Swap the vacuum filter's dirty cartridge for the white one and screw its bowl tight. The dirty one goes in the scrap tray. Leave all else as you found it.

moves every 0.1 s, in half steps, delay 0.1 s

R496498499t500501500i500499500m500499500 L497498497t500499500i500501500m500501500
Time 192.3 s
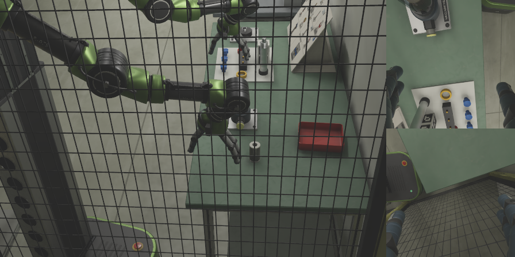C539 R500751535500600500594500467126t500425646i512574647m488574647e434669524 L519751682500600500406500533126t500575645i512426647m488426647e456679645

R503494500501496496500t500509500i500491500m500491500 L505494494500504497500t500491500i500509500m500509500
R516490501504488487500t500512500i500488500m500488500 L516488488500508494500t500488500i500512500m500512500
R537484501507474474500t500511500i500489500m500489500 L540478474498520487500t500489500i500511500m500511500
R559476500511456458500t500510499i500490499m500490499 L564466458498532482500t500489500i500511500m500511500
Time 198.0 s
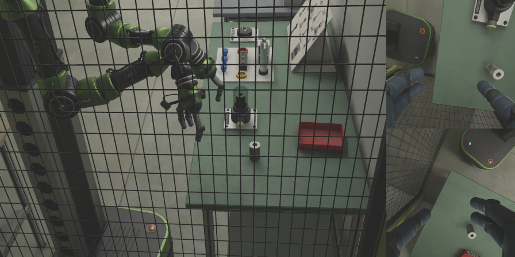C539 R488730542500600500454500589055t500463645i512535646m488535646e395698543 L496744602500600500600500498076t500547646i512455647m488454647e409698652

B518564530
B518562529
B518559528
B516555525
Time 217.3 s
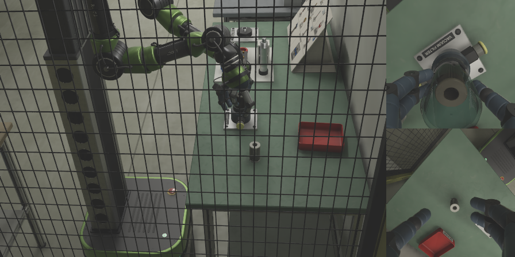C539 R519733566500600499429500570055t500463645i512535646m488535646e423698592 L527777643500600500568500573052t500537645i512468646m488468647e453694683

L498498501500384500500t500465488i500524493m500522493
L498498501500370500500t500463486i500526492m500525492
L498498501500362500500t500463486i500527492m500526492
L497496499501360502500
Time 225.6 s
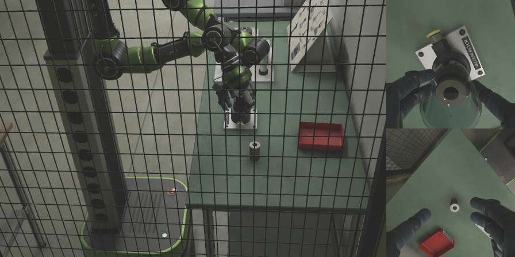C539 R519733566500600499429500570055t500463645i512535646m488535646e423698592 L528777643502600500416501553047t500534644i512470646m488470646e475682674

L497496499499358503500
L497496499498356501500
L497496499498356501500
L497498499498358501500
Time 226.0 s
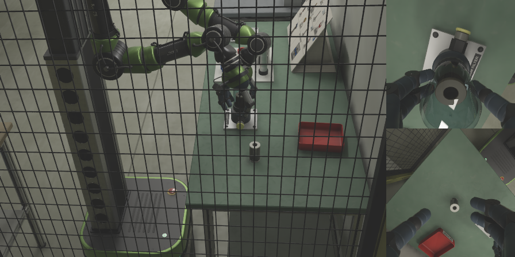C539 R519733566500600499429500570055t500463645i512535646m488535646e423698592 L528777643501600501402501479047t500534644i512469646m488470646e474685680

L497498499498358501500
L497498499498358501500
L497496499497358499500
L497496499497358499500
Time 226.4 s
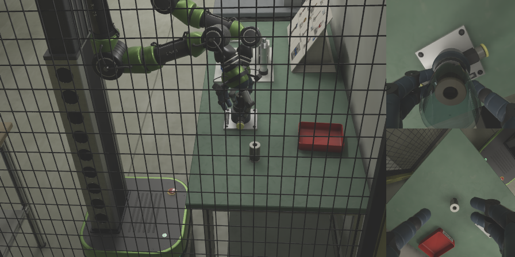C539 R519733566500600499429500570055t500463645i512535646m488535646e423698592 L528777643500600502445501416047t500534644i512469646m488470646e464691688

L497496499497358499500
L497496499497358499500
L496496501497360499500
L497496499498374497500
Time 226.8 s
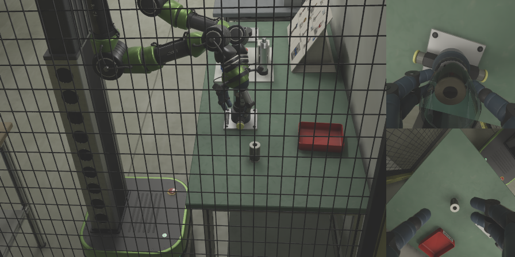C539 R519733566500600500429500570055t500463645i512535646m488535646e423698592 L528776643499600501520502402047t500534644i512469646m488470646e451696693

L496496498498394497500
L499496498498428497500
hold
hold
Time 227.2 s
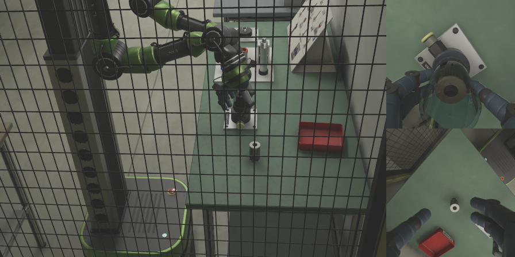C539 R519733566500600499429500570055t500463645i512535646m488535646e423698592 L528776643499600500568500427047t500534644i512469646m488470646e443697695

hold
hold
hold
L497490499
L497478499502502499500
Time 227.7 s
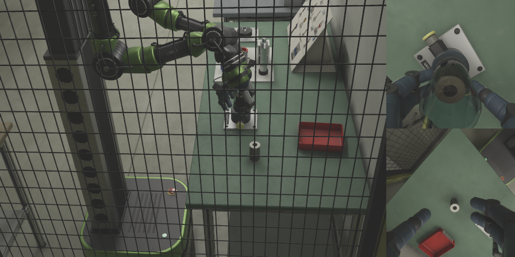C539 R519733566500600499429500570055t500463645i512535646m488535646e423698592 L528776643499600500571500430047t500534644i512469646m488470646e442697696

L498458501500506500500
R498498504 L498440501500510500500
R500496514500498500500 L497426502500512500500
R501492531 L497416502500512500500
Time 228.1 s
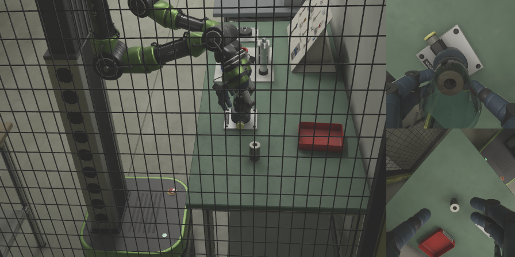C539 R519733566500600499429500570055t500463645i512535646m488535646e423698592 L528771642500600500569500428047t500534644i512469646m488470646e441697696

R504486557500496500500 L493408512
R508480584500494500500 L489404527
R512474608502492499500 L481404554500498500500
R513472624502492499500 L471404579500492500500
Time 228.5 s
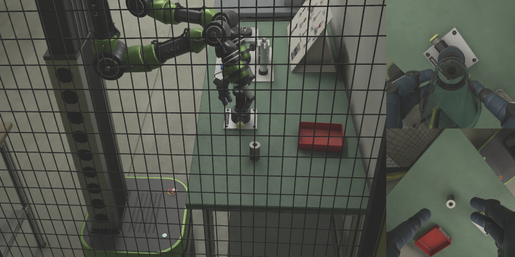C539 R520732573500600499428500569055t500463645i512535646m488535646e424698592 L527757644500600500565500424047t500534644i512469646m488470646e439698698

R513470631502492499500 L466404600501486502500
R512470634500492500500 L461402608501482502500
R512470634500492500500 L459402612501480502500
R514470633501492502500 L458404610501480502500
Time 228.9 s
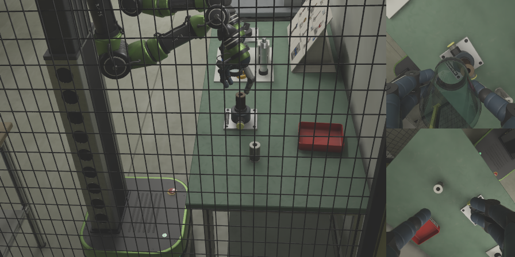C539 R522727592500600499425501566055t500463645i512535646m488535646e427698593 L523742657500600499570500428047t500534644i512469646m488470646e431698702

R514470633503490501500 L460404609501482502500
R514470633503490501500 L461404610503482501500
R514470633502490499500 L461404610503482501500
R513470631500492500500 L460404609503480501500
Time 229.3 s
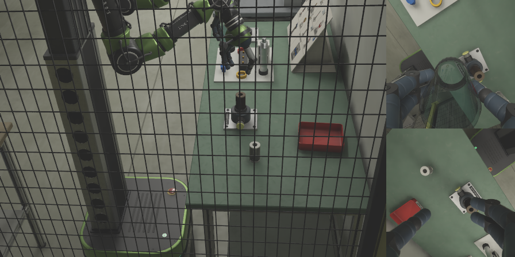C539 R525723613500600500421500562055t500463645i512535646m488535646e434697597 L517727675500600499577500436047t500534644i512469646m488470646e423698704

R512470626500492500500 L460406606501482502500
R511472618501494502500 L461412600501482502500
R507478594503494501500 L469428583501486502500
R505484569 L478446560503490501500
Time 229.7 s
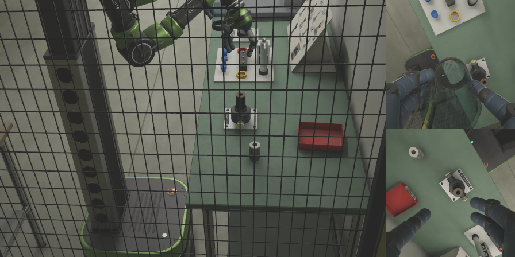C539 R527718634500600499419501558055t500463645i512535646m488535646e443695605 L510712692500600499583500444047t500534644i512469646m488470646e420698702

R501490538 L487468535
R499494517502498499500
L496492505500498500500
hold
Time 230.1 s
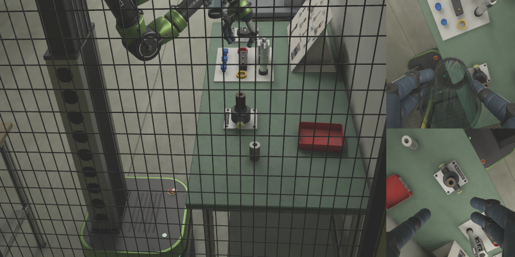C539 R528716643500600500418500557055t500463645i512535646m488535646e446693609 L508706700500600500585500448047t500534644i512469646m488470646e421698701

hold
hold
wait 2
L498500497
R498498497
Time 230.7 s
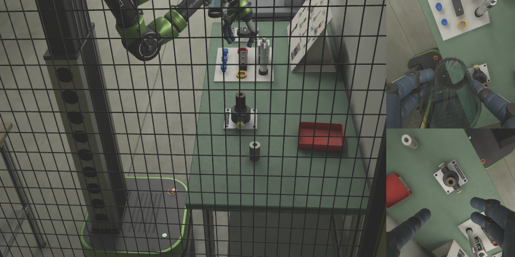C539 R528716643500600500418500557055t500463645i512535646m488535646e446693609 L508705700500600500585500448047t500534644i512469646m488470646e422698701

Lt500466488i500528491
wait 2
R498500497
R499506498e503506501 L496504498e503506501
R499516498e503516501 L496514498e503518501
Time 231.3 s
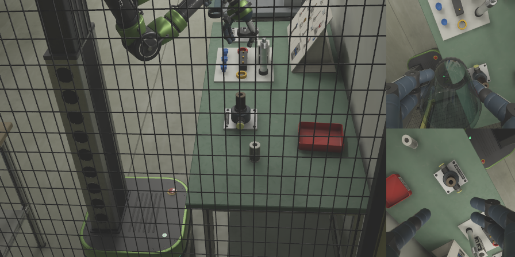C539 R528716643500600500418500557055t500463645i512535646m488535646e446693608 L508706699500600500585500448047t500534644i512469646m488470646e422698701

R497530499e503530501 L496528498e503532501
R497544499e501544502 L499544498e503544501
R496558498e499552498 L499558498e497552499
R498568497e496556498 L499568498e493556500
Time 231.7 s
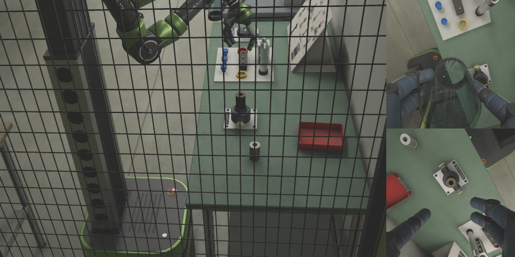C539 R528721643500600500418500557055t500463645i512535646m488535646e446697608 L508709699500600500585500448047t500534644i512469646m488470646e421702701

R498566497e499558498 L497564499e494556499
R497560499e500558500 L497560499e498556501
R497556499e501556502 L496556498e500558500
R497556499e501556502 L496556498e501558502
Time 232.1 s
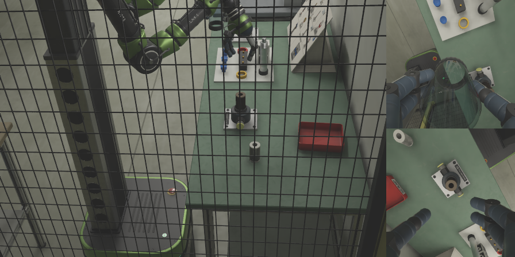C539 R528731642500600500418500557055t500463645i512535646m488535646e446706608 L508720699500600500585500448047t500534644i512469646m488470646e420710701

R499556498e501558502 L497556499e501558502
R499554498e503558501 L497554499e504558499
R499558498e501558502 L497556499e503558501
R497556499e501558502 L499556498e503558501
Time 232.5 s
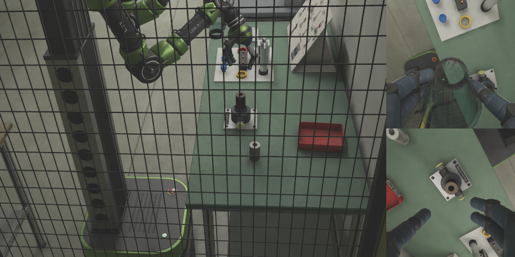C539 R528740642500600500418500557055t500463645i512535646m488535646e446715608 L508729699500600500585500448047t500534644i512469646m488470646e420719701

R497556499e501558502 L499556498e503558501
R496556498e501558502 L499556498e503558501
R496554498e501558502 L497554499e503558501
R497556499e501558502 L496556498e503558501
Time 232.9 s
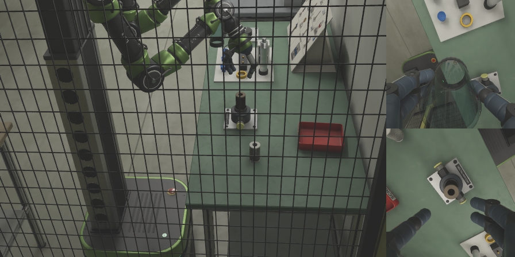C539 R528749643500600500418500557055t500463645i512535646m488535646e446724608 L508738699500600500585500448047t500534644i512469646m488470646e420729701

R499556498e503558501 L496554498e503558501
R499552498e504556502 L497550499e506558501
R499540498e505552504 L497540499e511556502
R497524499 L499524498e511540502
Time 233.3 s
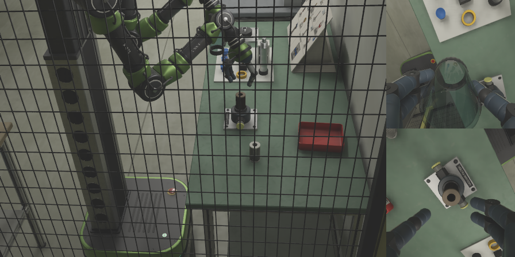C539 R528758642500600500418500557055t500463645i512535646m488535646e446734608 L508747699500600500585500448047t500534644i512469646m488470646e421738701

hold
R497504499
hold
hold
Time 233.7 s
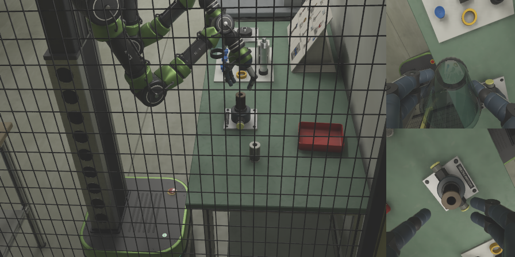C539 R528761643500600500418500557055t500463645i512535646m488535646e446738609 L508750699500600500585500448047t500534644i512469646m488470646e422743701

R499510498t500505500i500496500m500496500 L497500499
R499520498t500508499i500494500m500494500
R498542497t500503500i500498500m500498500
R496560498t500509498i500493499m500493499
R496572498t500499501i500499501m500499501
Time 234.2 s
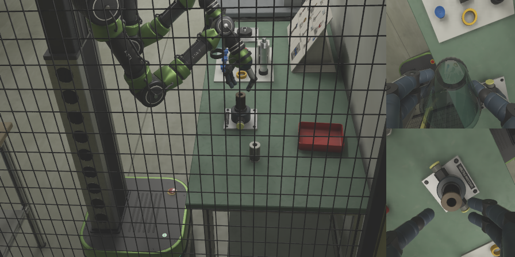C539 R528764643500600500418500557046t500469645i512532646m488532646e446739608 L508750699500600500585500448047t500534644i512469646m488470646e422743701

R496574498500500500500m500500501
R498564497t500496501i500502501
R498548497m500501500
R499528498
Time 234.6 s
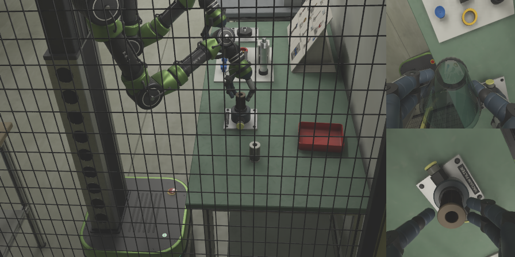C539 R528775642500600500418500557045t500469646i512531647m488531647e443740606 L508750699500600500585500448047t500534644i512469646m488470646e422743701

hold
R497504499500500500500
hold
hold
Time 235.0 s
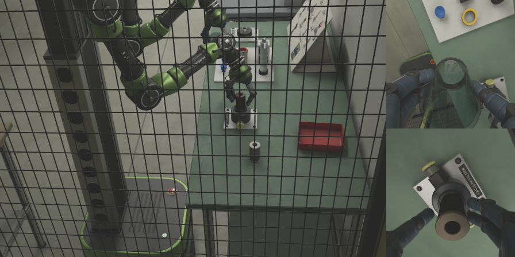C539 R528779642500600500418500557046t500468645i512531647m488531647e442740606 L508750699500600500585500448047t500534644i512469646m488470646e422743701

hold
Rt500504500i500495500m500496500
Rt500505500m500495500
Rt500505500i500494500m500495500
Rt500505500i500494500m500495500
Rt500505500i500494500m500495500
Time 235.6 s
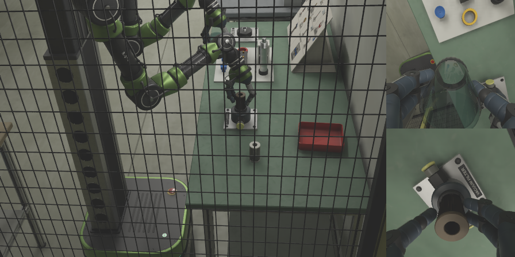C539 R528779642500600500418500557036t500473645i512526647m488526647e442740606 L508750699500600500585500448047t500534644i512469646m488470646e422743701

Rt500505500i500494500m500495500
Rt500501500i500499500m500499500
Rt500506498i500495498m500495498
Rt500512496i500491497m500491497
Rt500516494i500488496m500488496
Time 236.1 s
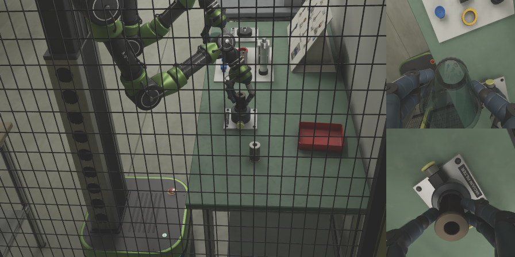C539 R528779642500600500418500557031t500475646i512522647m488524647e442740606 L508750699500600500585500448047t500534644i512469646m488470646e422743701

hold
R499490498i500488496m500487496
R499480498
R499462498
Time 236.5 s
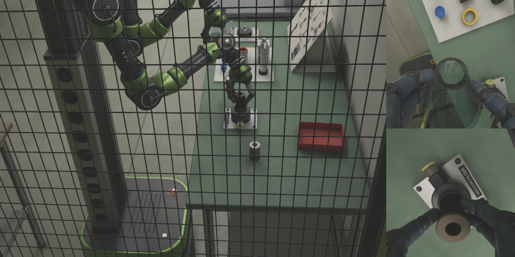C539 R528779642500600500418500557028t500477645i512521646m488524646e442740606 L508750699500600500585500448047t500534644i512469646m488470646e422743701

R501448497
R520442487500496500500
R544448473500492500500
R575464454500486500500
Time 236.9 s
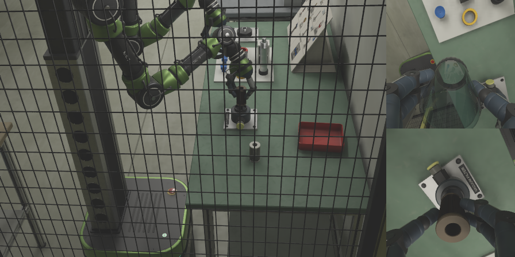C539 R529771641500600500417500556028t500477645i512521646m488524646e444739607 L508750699500600500585500448047t500534644i512469646m488470646e422743701

R598480442500482500500
R611490433500480500500
R616494429499478498500
R620496427501478497500
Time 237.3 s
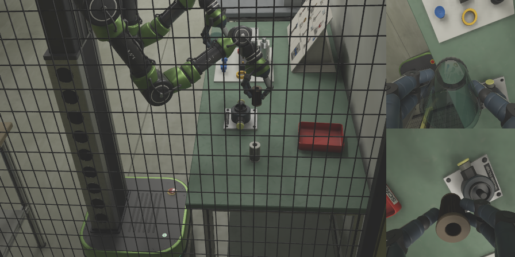C539 R545768633499600500412499548028t500477645i512521646m488524646e453737607 L508750699500600500585500448047t500534644i512469646m488470646e422743701

R620498427501476497500
R620498427501476497500
R620498427501476497500
R620498427501478497500
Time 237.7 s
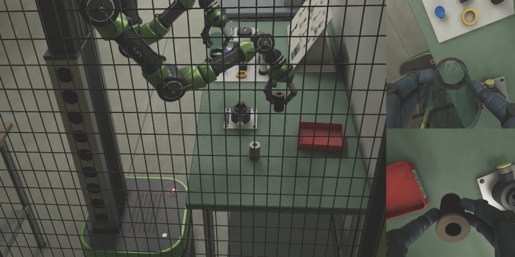C539 R564768622499600500407499536028t500477645i512521646m488524646e465731605 L508750699500600500585500448047t500534644i512469646m488470646e422743701

R620500427501478497500
R616506429499478498500
R609518432499478498500
R583542447501484497500
